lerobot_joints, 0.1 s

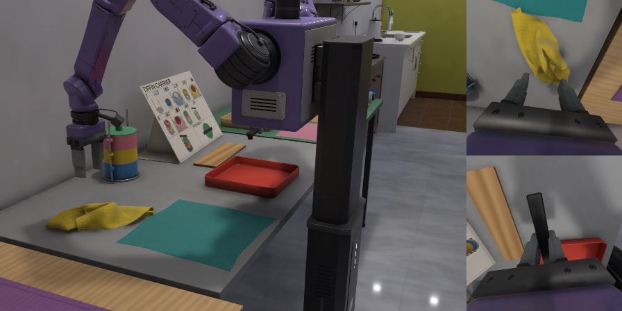R joints 157 31 -31 141 -73 -14 -55, 267 -389 118, 0 0 -100, -100 -5 0, 21. L joints 137 10 3 108 -9 -35 19, 476 264 144, 0 0 -100, 1 100 0, 59. Torso joints 824. Base. Camera -354 1262 577, 38 -88 -30, -92 -40 1
{"right_j1.pos": 157.2, "right_j2.pos": 30.9, "right_j3.pos": -30.8, "right_j4.pos": 140.9, "right_j5.pos": -72.5, "right_j6.pos": -14.3, "right_j7.pos": -54.6, "right_grip.pos": 22, "left_j1.pos": 136.6, "left_j2.pos": 9.9, "left_j3.pos": 2.8, "left_j4.pos": 107.6, "left_j5.pos": -9.1, "left_j6.pos": -34.9, "left_j7.pos": 19.4, "left_grip.pos": 63, "t1.pos": 824.0, "forward.pos": 0.0, "left.pos": 0.0, "turn_left.pos": 0.0}

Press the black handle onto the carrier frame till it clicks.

{"right_j1.pos": 158.1, "right_j2.pos": 29.5, "right_j3.pos": -19.6, "right_j4.pos": 140.9, "right_j5.pos": -63.5, "right_j6.pos": -21.8, "right_j7.pos": -50.9, "right_grip.pos": 0, "left_j1.pos": 136.8, "left_j2.pos": 9.8, "left_j3.pos": 2.8, "left_j4.pos": 107.9, "left_j5.pos": -9.1, "left_j6.pos": -34.9, "left_j7.pos": 19.5, "left_grip.pos": 63, "t1.pos": 823.2, "forward.pos": 0.1, "left.pos": 0.0, "turn_left.pos": 0.0}
